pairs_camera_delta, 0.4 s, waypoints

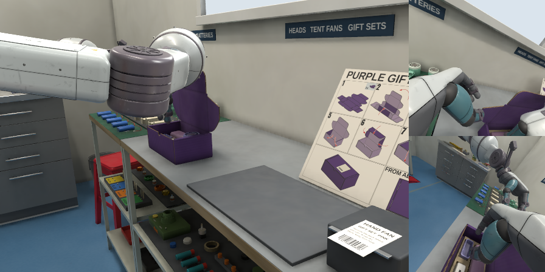R -135 -66 1243, 0 97 24, -47 -22 86, 22, tips 21 29 154, 22 87 155, 8 54 93. L -133 -177 1384, 50 71 -50, -82 20 -55, 30, tips 22 -33 153, 30 -83 155, 6 -83 154. Base. Camera 368, -6 -96 -26

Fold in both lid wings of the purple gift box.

R: position x=+0 y=-2 z=-1 rotation rx=-0.1 ry=-0.1 rz=+0.1 grip=-1 thumb thumb_x=+0 thumb_y=+0 thumb_z=+0 index index_x=+0 index_y=+1 index_z=+0 middle middle_x=+0 middle_y=+0 middle_z=+0 | L: position x=+0 y=+1 z=+0 grip=+1 thumb thumb_x=+0 thumb_y=+0 thumb_z=+0 index index_x=+0 index_y=+0 index_z=+0 middle middle_x=+0 middle_y=+0 middle_z=+0 | base forward=+0 left=+0 turn_left=+0.0
